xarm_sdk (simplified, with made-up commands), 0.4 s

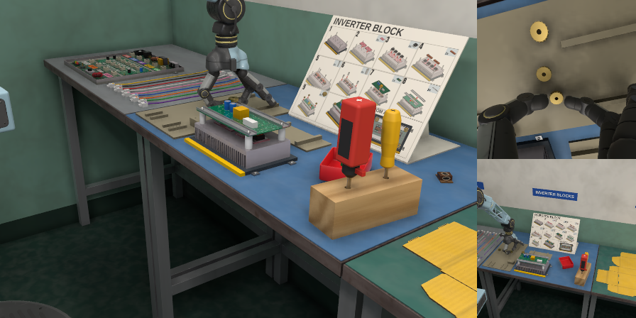R 770 -35 15, 1 0 -100, 94 -35 1, 26, tips 0 -26 158, 30 125 157, 0 23 160, -30 124 157. Base. Camera -87 -1140 457, 58 71 -40, 78 -63 0
arm.set_servo_cartesian([769.9, -35.3, 14.5, 179.6, -0.3, 69.4])
arm.set_gripper_position(143)
arm.move_thumb(0.0, -25.6, 157.7)
arm.move_index(30.3, 124.7, 156.8)
arm.move_middle(0.0, 23.3, 159.7)
arm.move_ring(-30.3, 124.4, 156.9)
base.move(0.0, 0.0, 0.0)

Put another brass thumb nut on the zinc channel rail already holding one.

arm.set_servo_cartesian([770.3, -36.2, 13.2, 179.5, -0.3, 69.4])
arm.set_gripper_position(144)
arm.move_thumb(0.0, -25.8, 157.1)
arm.move_index(30.3, 124.2, 157.3)
arm.move_middle(0.0, 23.9, 160.0)
arm.move_ring(-30.3, 124.1, 157.6)
